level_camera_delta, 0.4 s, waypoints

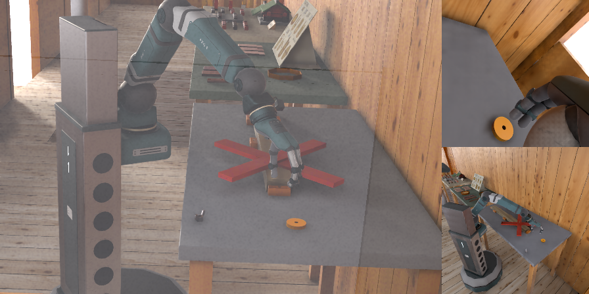R 177 598 1552, 6 100 -5, 55 -7 -83, 58, tips 15 10 124, 21 83 125, 4 83 125. Base. Camera 1509, 2 32 95, 100 -5 0

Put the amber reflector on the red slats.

R528525432505499507500t500500500i500500500m500500500 B500500500
